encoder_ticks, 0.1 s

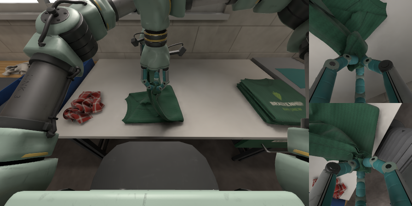R joints 127 13 -102 100 -86 100 59, 410 -4 1042, 0 0 -100, -99 15 0, 5, tips 0 -8 145, 10 6 145, -9 6 145. L joints 110 2 -92 50 152 -128 -4, 588 16 1043, 0 0 -100, 16 99 0, 4, tips 0 6 146, 10 -7 145, -9 -7 146. Torso joints 263. Base. Head 0 49. Camera 105 0 1296, 66 0 -75, 0 -100 0
3489,2200,891,3185,1070,3182,2716,5,0,-8,145,10,6,145,-9,6,145,3303,2075,1006,2618,3775,591,2003,4,0,6,146,10,-7,145,-9,-7,146,263,0,0,2048,2048,2602

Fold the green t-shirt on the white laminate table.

3485,2201,895,3186,1065,3186,2716,38,0,22,122,-25,-15,110,26,-16,109,3303,2074,1006,2618,3775,592,2002,43,0,-26,121,-25,15,111,28,16,108,264,0,0,2048,2049,2602
